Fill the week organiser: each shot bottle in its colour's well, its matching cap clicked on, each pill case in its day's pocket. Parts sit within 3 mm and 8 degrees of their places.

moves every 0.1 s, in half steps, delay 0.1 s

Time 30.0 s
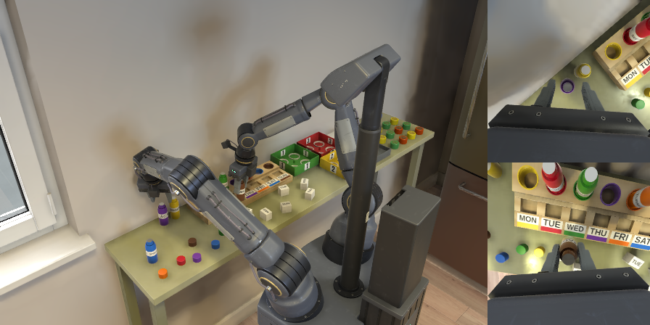C533 R492747589487599509557500582031e568653581 L423746572503593537600500492048e464667489

R556494593
R552494594
R548494596
R546494594
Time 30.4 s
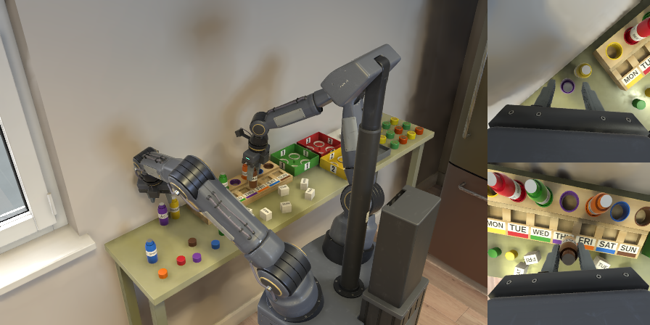C533 R503746609487599508557500582031e578653584 L422747572502593537600500493048e464668489

R544494597
R542494599
R538496599
R536498598
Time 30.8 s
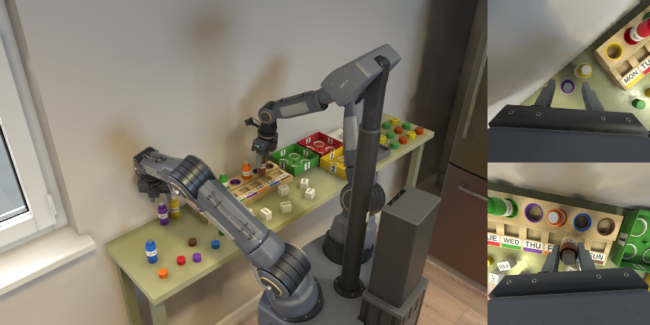C533 R512745629487599508557500582031e582655588 L422747572502593537600500493048e464668489

R532504590
R530512580502502500500
R520518554
R509518527
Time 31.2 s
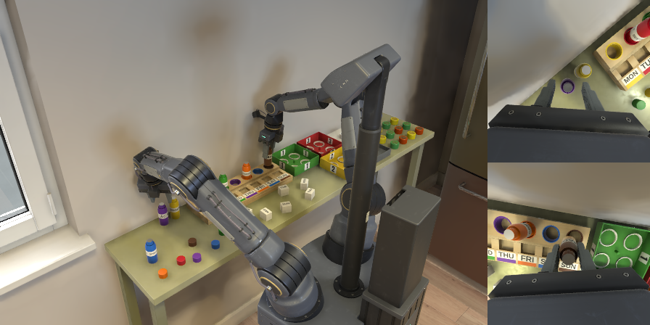C533 R518747647487599509557500582031e582660594 L422747572502593537600500493048e464668489

R503512506
hold
hold
hold
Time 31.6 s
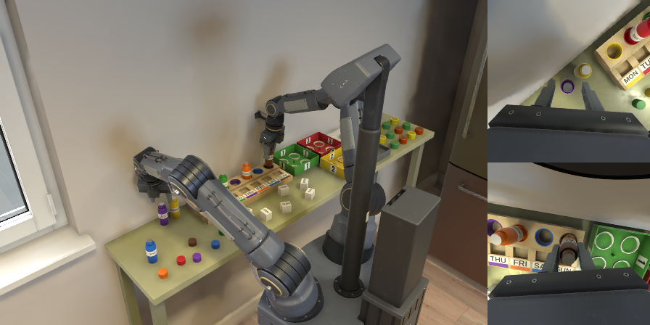C533 R519750649487599509557500582031e582661596 L423747572502593537600500493048e464668489

hold
hold
R498498498 L500500496
L498500496
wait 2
L502498498
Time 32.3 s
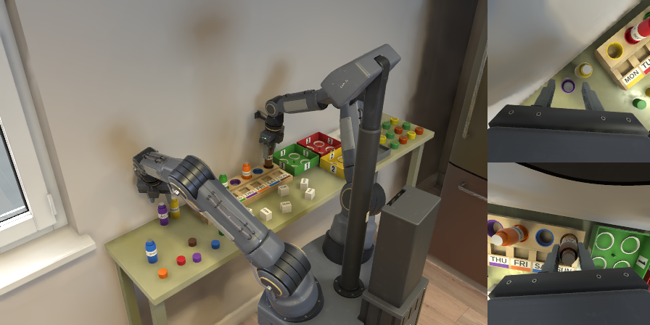C533 R519750649487599509557500582031e581661596 L422747572502593537600500493048e464668488

L502500498
R502508496 L502512498
R502518496e501510512 L500526498
R502526498 L500540498
R502528498 L500548498
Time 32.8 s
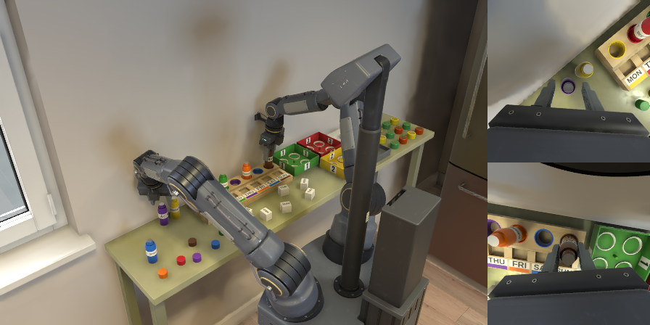C533 R519752649487599509557500582031e582662597 L422750572502593537600500493048e463668489

R502520498 L500546498502500500500
R502512498500500500510 L500538496502500500480
L502524498
L502512498
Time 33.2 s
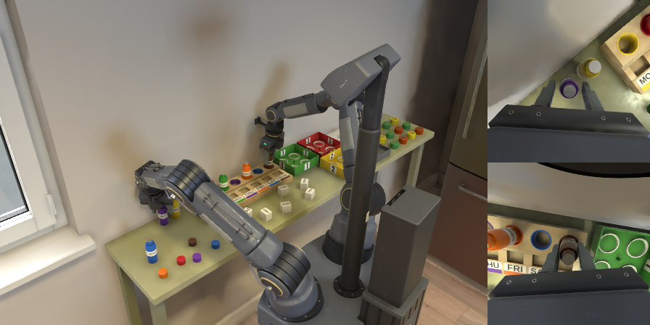C533 R519756649487599509557500582031e581663599 L422759572503593538600500493048e461671490

L502504498
hold
hold
L500498498
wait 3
